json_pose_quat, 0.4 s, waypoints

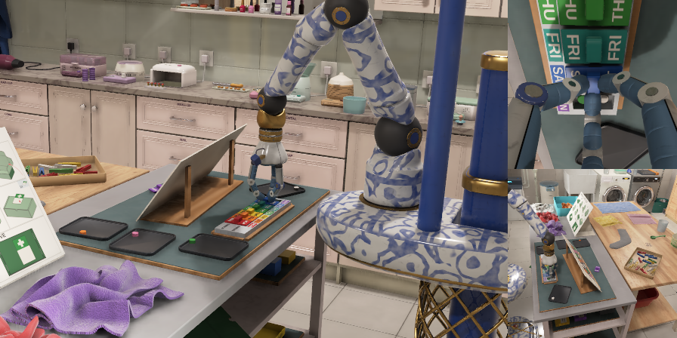R 371 41 47, -1 1 -100, 87 -49 -2, 8, tips 0 -12 146, 12 8 145, -9 6 145. Base. Camera -315 1705 608, 39 -88 -26, -91 -41 4
{"arm": {"position": [0.371, 0.041, 0.047], "rotation": [0.007, -0.864, -0.503, 0.003], "gripper": 0.008, "thumb": [0.000, -0.012, 0.146], "index": [0.012, 0.008, 0.145], "middle": [-0.009, 0.006, 0.145]}, "base": [0.000, 0.000, 0.000]}

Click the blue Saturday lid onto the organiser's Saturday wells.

{"arm": {"position": [0.371, 0.041, 0.035], "rotation": [0.006, -0.866, -0.500, 0.004], "thumb": [0.001, 0.008, 0.134], "index": [-0.012, -0.006, 0.128], "middle": [0.013, -0.007, 0.128]}}
